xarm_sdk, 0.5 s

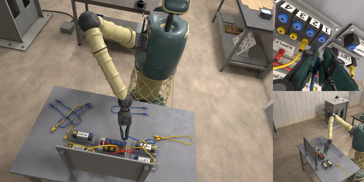R 769 -222 146, 56 9 -82, -18 98 -1, 13. Base. Camera 1301 -244 1299, -61 5 -79, -6 99 11
arm.set_servo_cartesian([768.8, -221.5, 145.5, -179.1, 34.8, -169.0])
arm.set_gripper_position(100)
base.move(0.0, 0.0, 0.0)

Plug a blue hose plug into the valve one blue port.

arm.set_servo_cartesian([769.9, -221.3, 108.5, -179.2, 34.9, -169.1])
arm.set_gripper_position(51)
